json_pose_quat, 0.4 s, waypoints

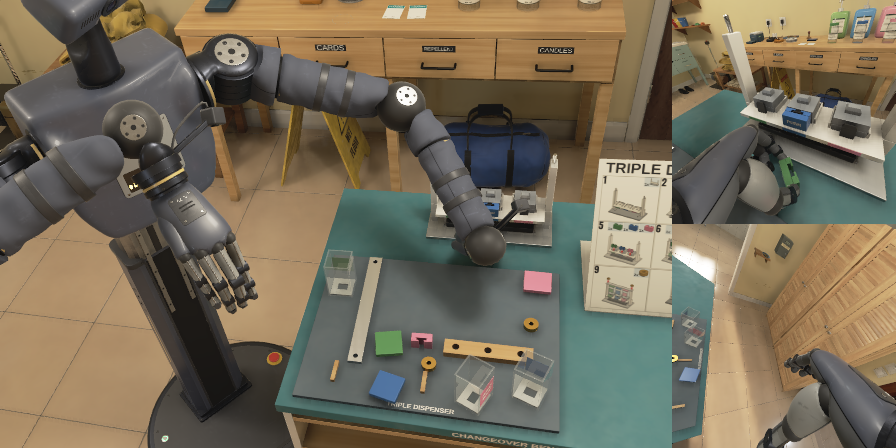R 484 -59 445, 0 0 -100, 100 0 0, 96, tips 15 -12 123, 21 106 124, 4 106 125, -13 107 122, -28 104 102. L 456 530 24, 6 50 -86, 99 -12 0, 20, tips 15 -23 124, 15 -72 125, 7 -44 71, -10 -40 63, -21 -39 57. Base. Camera 1115 -275 1123, -60 39 -70, 63 77 -12
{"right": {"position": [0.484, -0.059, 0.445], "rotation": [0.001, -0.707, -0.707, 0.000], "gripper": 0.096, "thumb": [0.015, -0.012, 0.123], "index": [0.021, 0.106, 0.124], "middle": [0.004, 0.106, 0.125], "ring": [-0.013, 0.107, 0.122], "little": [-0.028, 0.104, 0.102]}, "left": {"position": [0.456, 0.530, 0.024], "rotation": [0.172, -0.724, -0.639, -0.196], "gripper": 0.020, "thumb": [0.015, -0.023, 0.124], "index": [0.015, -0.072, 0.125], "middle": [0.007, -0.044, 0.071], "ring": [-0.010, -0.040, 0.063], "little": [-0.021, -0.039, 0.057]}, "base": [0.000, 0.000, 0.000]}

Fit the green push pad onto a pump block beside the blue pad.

{"right": {"position": [0.484, -0.058, 0.445]}, "left": {"position": [0.456, 0.530, 0.044], "rotation": [0.171, -0.721, -0.644, -0.189], "gripper": 0.005, "thumb": [0.017, -0.047, 0.117], "index": [0.019, -0.047, 0.118], "middle": [0.007, -0.044, 0.067], "ring": [-0.010, -0.040, 0.059], "little": [-0.020, -0.040, 0.054]}}
